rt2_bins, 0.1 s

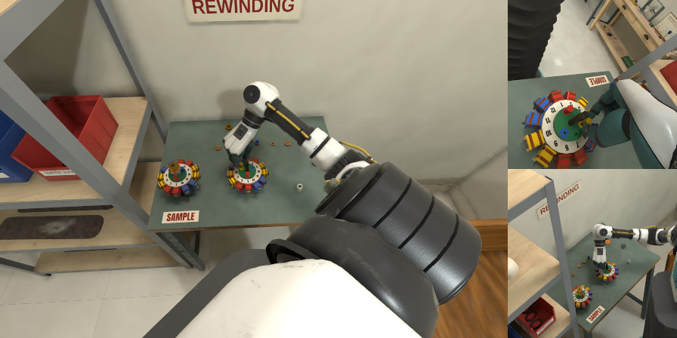R 382 -334 924, -1 5 -100, 3 100 5, 1, tips 15 35 124, 16 56 125, 7 45 63, -10 42 56, -22 42 51. Base. Head -45 55. Camera 43 -56 1528, 40 -40 -82, -71 -71 0

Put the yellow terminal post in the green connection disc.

0 128 128 126 128 128 128 254 128 128 128 128 128 128 128 128 128 128 128 128 128 128 128 128 128 128 128 128
